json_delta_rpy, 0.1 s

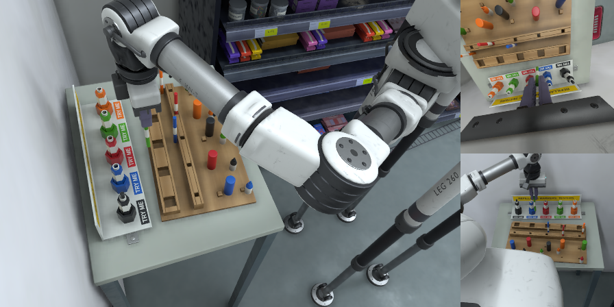R 754 -85 200, -1 0 -100, -5 100 0, 7. Base. Camera 787 392 776, -25 -52 -82, -95 28 11

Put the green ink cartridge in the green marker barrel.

{"arm": {"position": {"x": 13.4, "y": -19.7, "z": 6.0}, "grip": 0.04}}
